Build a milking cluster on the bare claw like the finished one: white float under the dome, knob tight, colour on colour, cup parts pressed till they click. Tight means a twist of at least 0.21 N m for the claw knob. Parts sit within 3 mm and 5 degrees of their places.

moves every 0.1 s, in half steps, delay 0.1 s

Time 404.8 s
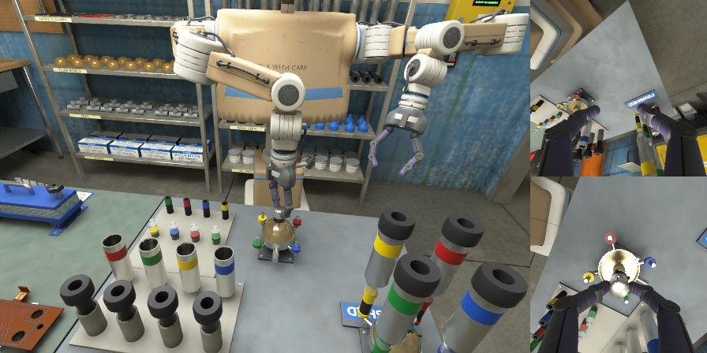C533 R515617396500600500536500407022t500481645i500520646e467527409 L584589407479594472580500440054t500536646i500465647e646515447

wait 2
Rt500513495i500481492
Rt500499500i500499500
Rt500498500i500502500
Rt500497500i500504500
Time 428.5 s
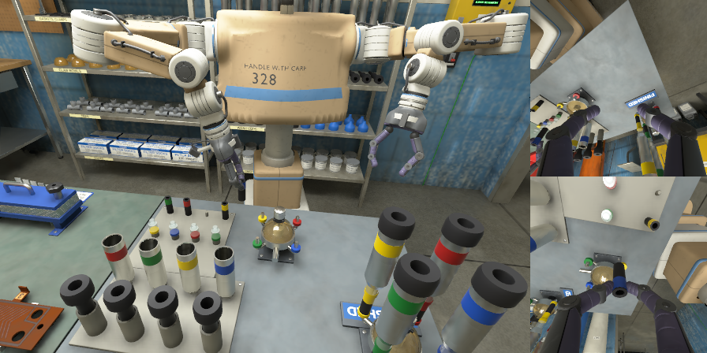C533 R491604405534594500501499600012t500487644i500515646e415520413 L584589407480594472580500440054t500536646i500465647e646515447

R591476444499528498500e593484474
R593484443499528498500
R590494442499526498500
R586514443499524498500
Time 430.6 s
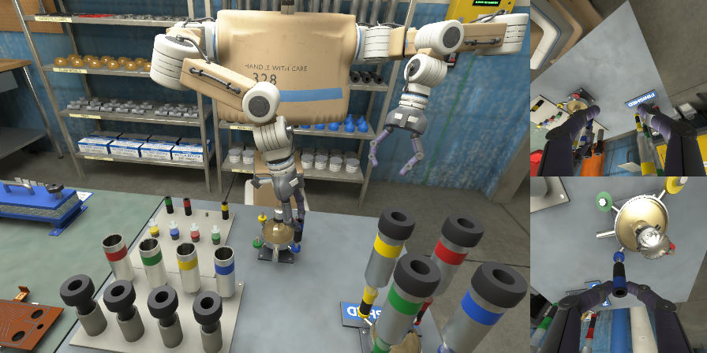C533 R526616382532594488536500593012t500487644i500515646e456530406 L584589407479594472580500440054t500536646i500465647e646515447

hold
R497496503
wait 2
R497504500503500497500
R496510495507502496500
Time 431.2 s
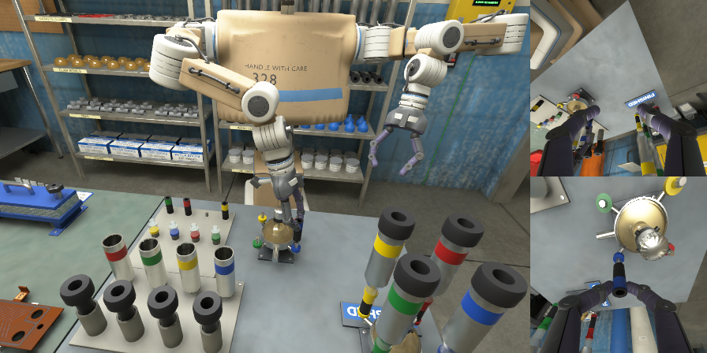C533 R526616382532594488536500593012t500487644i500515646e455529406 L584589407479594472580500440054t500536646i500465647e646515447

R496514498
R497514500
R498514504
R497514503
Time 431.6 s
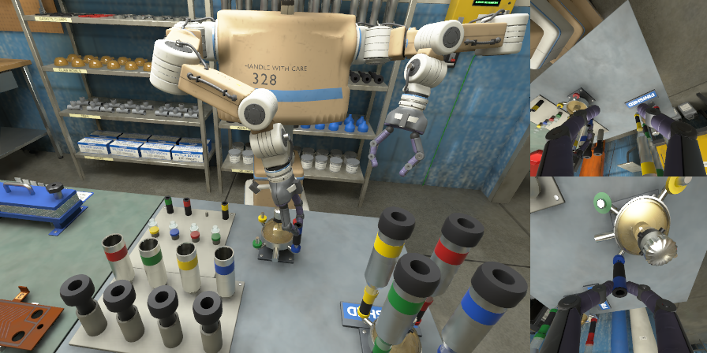C533 R526620381533594491537496593012t500487644i500515646e455532406 L584589407479594472580500440054t500536646i500465647e646515447

R498514501t500534478i500449458
R498514501
R498516501
R497516503
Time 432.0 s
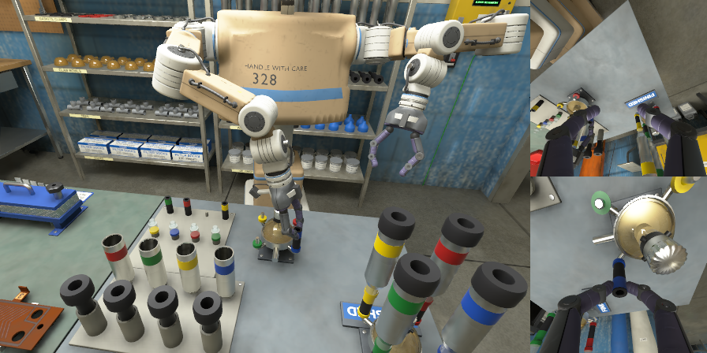C533 R526623381533594491537496593012t500487644i500515645e456534406 L584589407479594472580500440054t500536646i500465647e646515447

R495518504
R495522504
R495524504t500535477i500450461
R495526504
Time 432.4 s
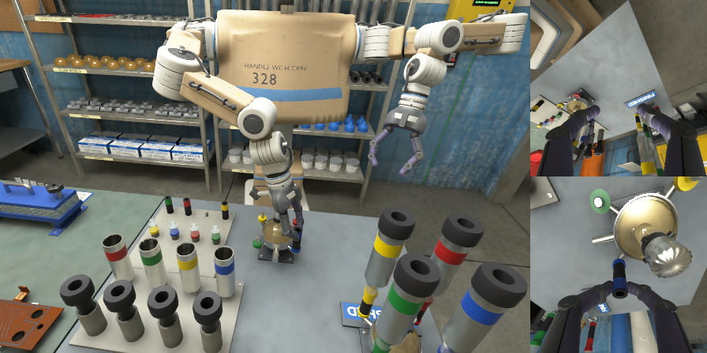C533 R526624381534594490536497593012t500487644i500516645e456535407 L584589408479594472580500440054t500536646i500465647e646515447

R497526503
hold
hold
hold
R497510505
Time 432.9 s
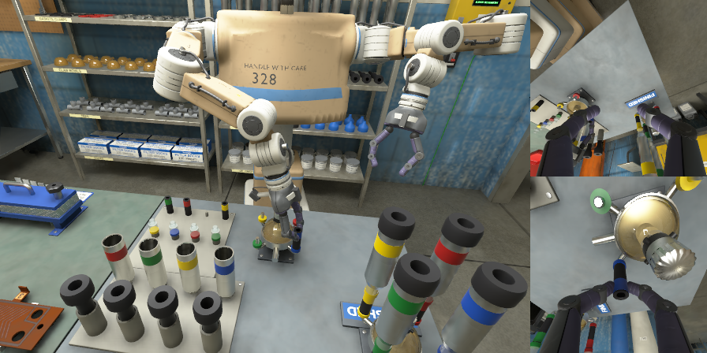C533 R526625381534594490537496593012t500488643i500517645e456536407 L584589407479594472580500440054t500536646i500465647e646516447

R497498505
R495494504
R495492504
R495492504500500500500
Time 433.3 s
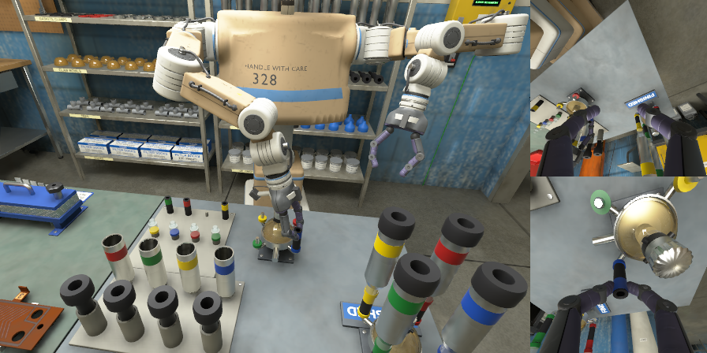C533 R526624381533594491536496593012t500488644i500516646e456535407 L584589407479594472580500440054t500536646i500465647e646516447

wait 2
R497496503t500527484i500458473
Rt500510496i500483494
Rt500499500i500501500
R497490503t500497500i500503500
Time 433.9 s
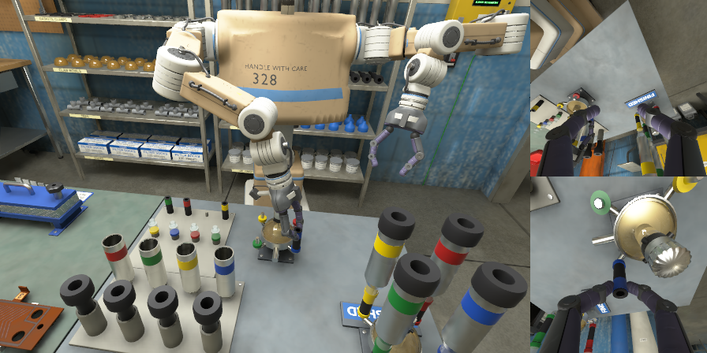C533 R526624381533594491536496593014t500487644i500517646e456535407 L584589407479594472580500440054t500536646i500465647e646515447

R497470503t500496500i500504500e503478497
R494448505500498500500t500488501i500510500e495464497
R478440514500494500500t500488501e475456495
R457444526500490500500t500491501i500506500
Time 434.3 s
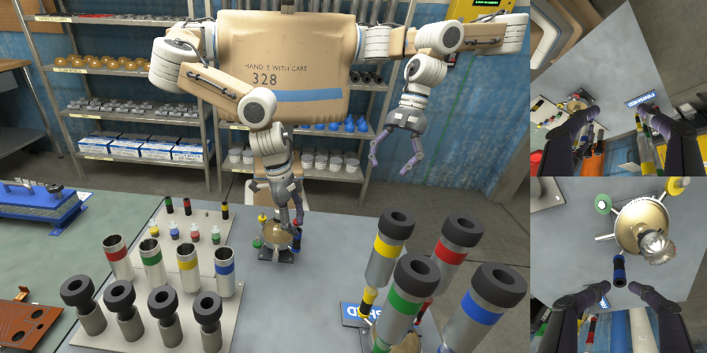C533 R525617382533594491536496593030t500478645i500524647e455531406 L584589407479594472580500440054t500536646i500465647e646515447

R431454540500486500500
R414462549500482500500
R405476554500478500500
R403482556500476500500
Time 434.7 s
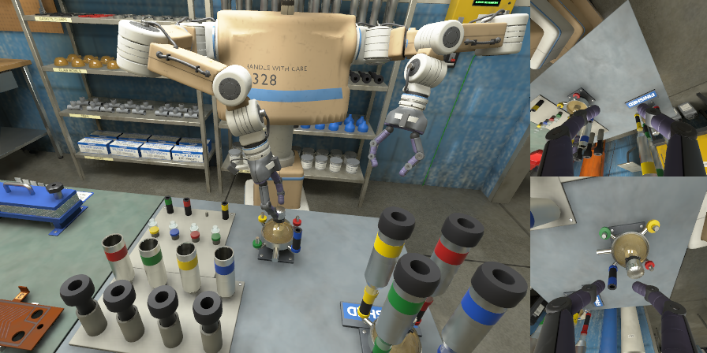C533 R511608390534594494526497597039t500472646i500528647e440524406 L584589407479594472580500440054t500536646i500465647e646515447

R400488558500476500500
R402494557500474500500
R400498555500472500500
R399502557500472500500e411494546
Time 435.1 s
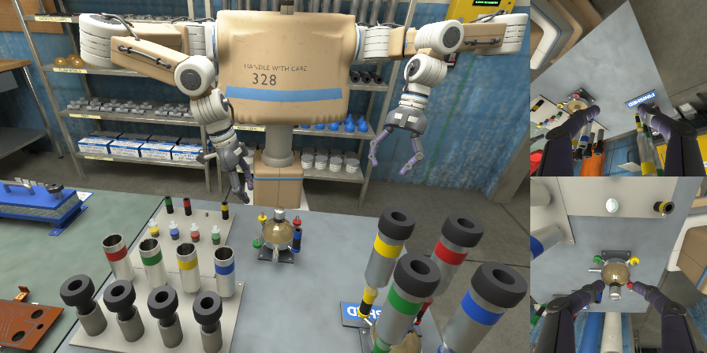C533 R491607401535594498509498600039t500472646i500528647e419521411 L584589407479594472580500440054t500536646i500465647e646516447

R402506557501474502500
R403508556500474500500
R405514554500474500500
R405518554498474501500
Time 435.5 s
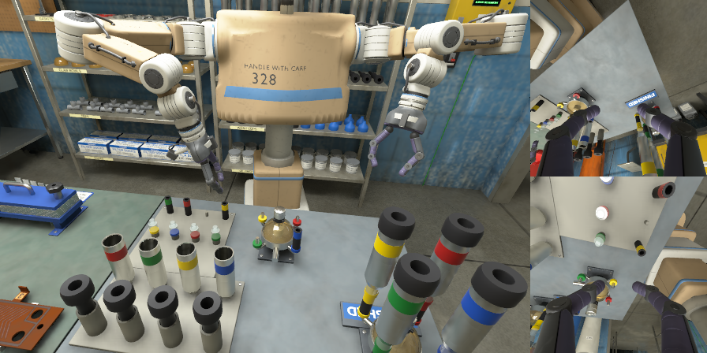C533 R471608412535594504490499600039t500472646i500528647e401521422 L584589407479594472580500440054t500536646i500465647e646515447

R406524556500474503500
R409530553500476503500
R415542548500480500500
R422556545500482500500
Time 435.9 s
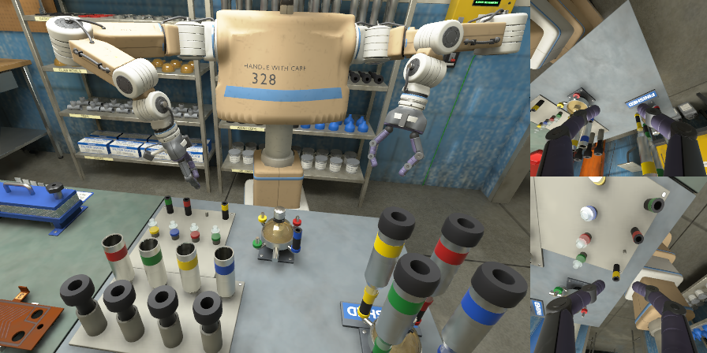C533 R452614423533594509473500596039t500472646i500528647e386525437 L583589407479594472580500440054t500536646i500465647e646515447

R443568532498484501500
R469572519498488501500
R488560508
R498542504
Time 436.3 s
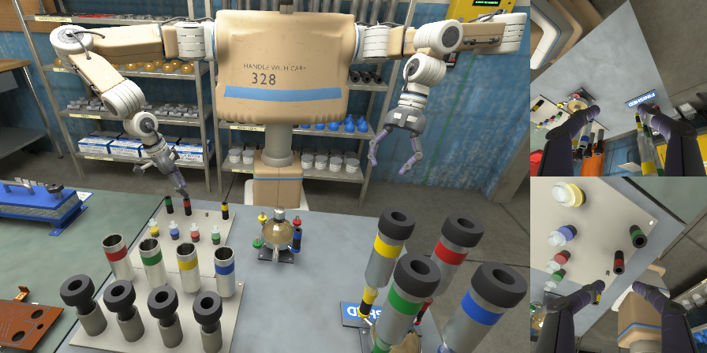C533 R442628429532594513464500593039t500472646i500528647e381532445 L583589407480594472580500440054t500536646i500465647e646515447

R501520502
R501506502
hold
hold
R501496502
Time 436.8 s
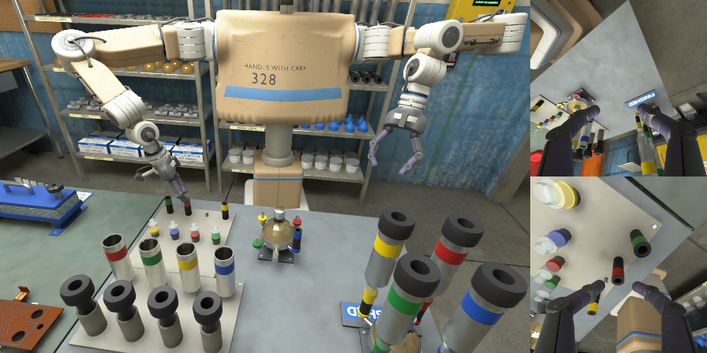C533 R442632429532594512464500593039t500472646i500528647e382534444 L583589407480594472580500440054t500536646i500465647e646515447

hold
R503496500
hold
R504496502
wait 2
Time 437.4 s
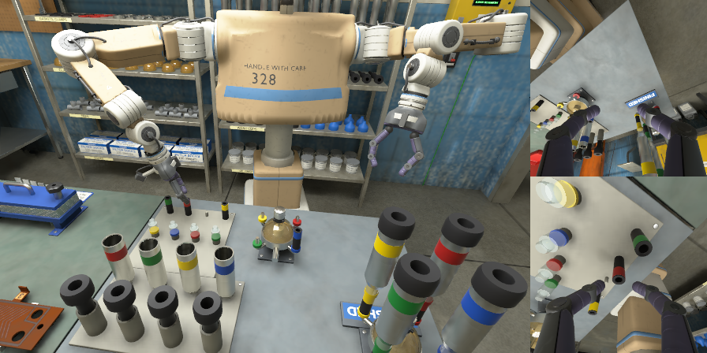C533 R443632428532594512464500593039t500472646i500528647e382534444 L583589407480594472580500440054t500536646i500465647e646515447

hold
R498508501t500504500i500495500
R498520501
R500524503t500504500i500495500
R501522502t500504500i500495500
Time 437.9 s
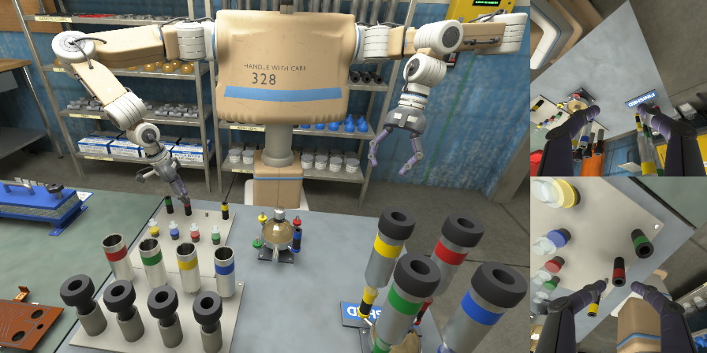C533 R443634428532594512464500593033t500475646i500525647e383535443 L583589407480594472580500440054t500536646i500465647e646515447

R501514502t500504500i500495500
R500508503t500504500i500495500
R501502502t500504500i500495500
R501500502t500504500i500495500
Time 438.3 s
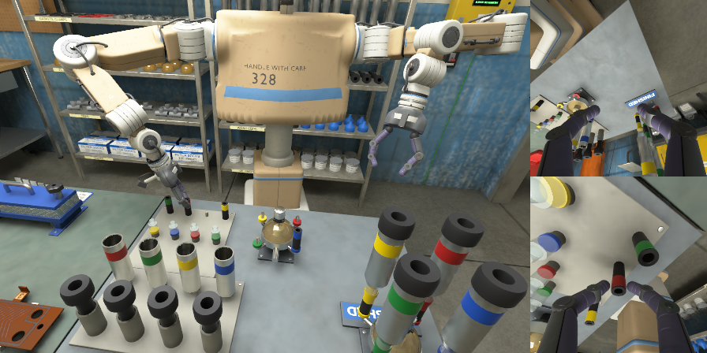C533 R442638428532594512464500593023t500480646i500519647e384537442 L583589407480594472580500440054t500536646i500465647e646515447

Rt500504500i500495500
Rt500499500i500499500
Rt500514494i500478490
Rt500528485i500460474
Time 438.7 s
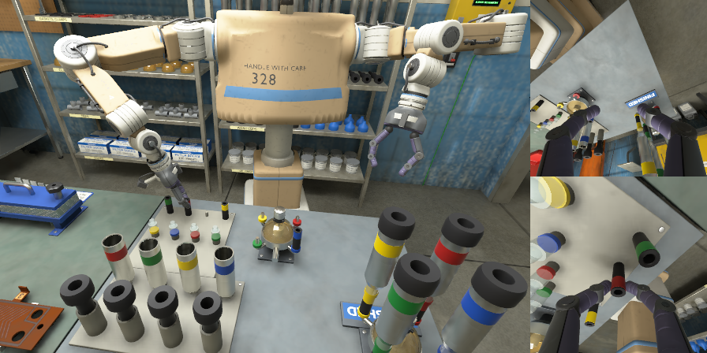C533 R443638428532594512464500593017t500482646i500516647e384537442 L583589407480594472580500440054t500536646i500465647e646515447

Rt500538475i500450458
R501494502i500452460
R501474502i500451460
R503452500t500535477
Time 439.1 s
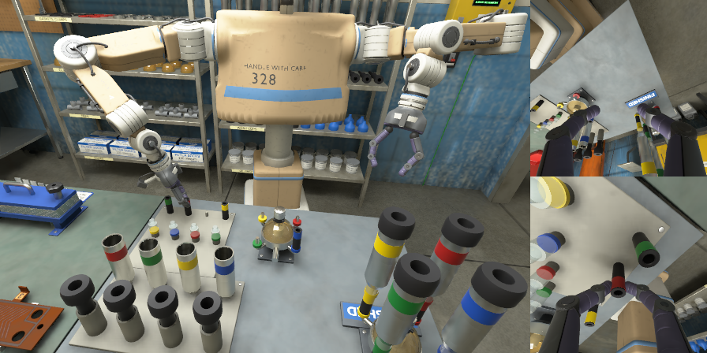C533 R443638428532594512464500593012t500485644i500514645e384537442 L583589407480594472580500440054t500536646i500465647e646515447

R520430496
R543418492501498502500
R568420484
R587432479
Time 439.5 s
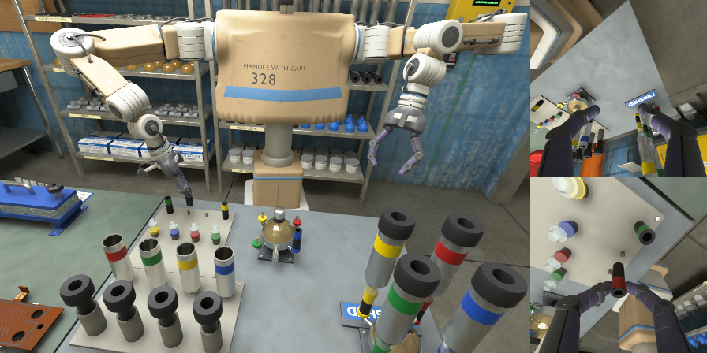C533 R447626427532594512464500593012t500485644i500514645e383532442 L583589407480594472580500440054t500536646i500465647e646515447

R597446478500498500500
R601454477e574474417
R604460478e585472421
R606464476502498499500
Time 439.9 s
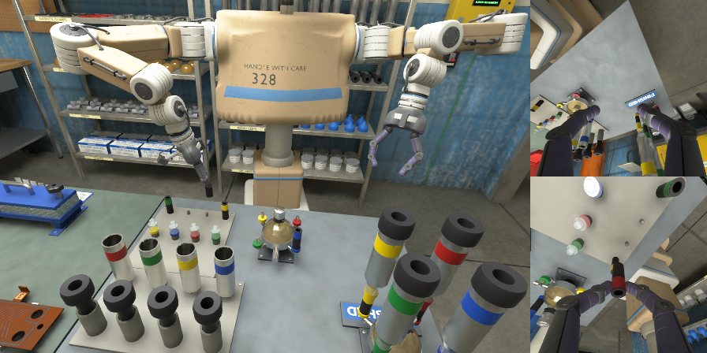C533 R465614423531594513463500593012t500485644i500514645e395527427 L583589407480594472580500440054t500536646i500465647e646516447

R608468476
R607476475499498498500
R607480475
R607482475
